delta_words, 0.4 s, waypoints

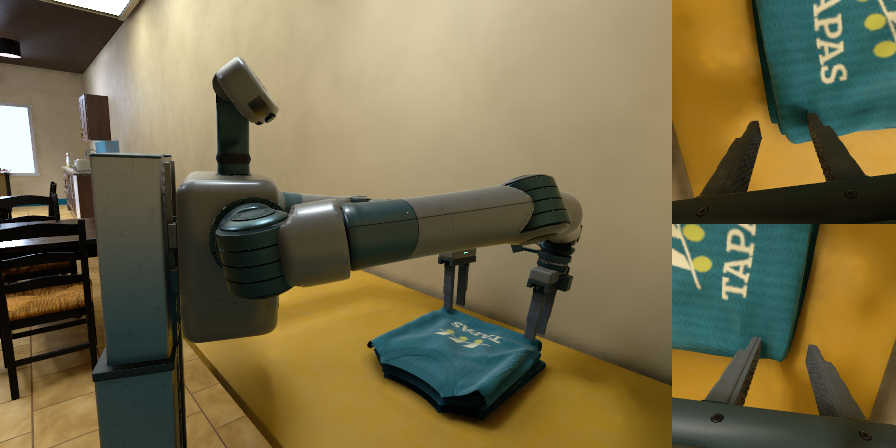R 506 409 834, -10 99 0, 75 8 66, 55. L 360 409 1001, -1 99 -10, -76 -7 -65, 57. Base. Camera 1293, 1 18 98, 100 -3 0

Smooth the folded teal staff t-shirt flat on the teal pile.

R left 8 up 41 near 8 tipaway 1 open 3 L left 10 up 41 near 5 tipnear 1 open 3 B500500500
